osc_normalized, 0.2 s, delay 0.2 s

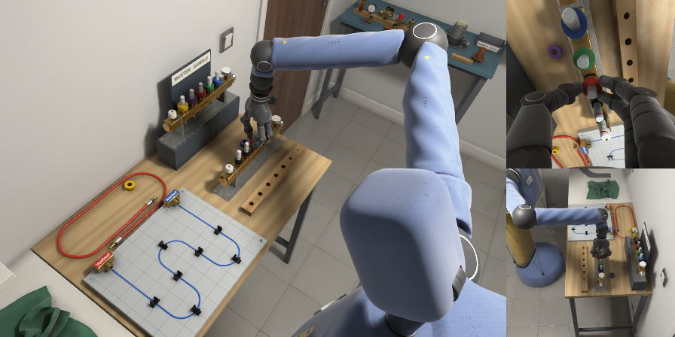R 772 -443 145, -2 2 -100, -100 7 2, 24, tips 0 -24 175, 15 22 177, -15 23 177. Camera 85 301 1118, 45 -49 -75, -67 -74 9

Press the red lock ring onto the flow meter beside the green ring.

[-0.007, 0.002, -0.053, 0.000, 0.000, 0.000, 0.89, 0.000, 0.006, -0.006, 0.000, 0.000, 0.000, 0.000, 0.000, 0.000]
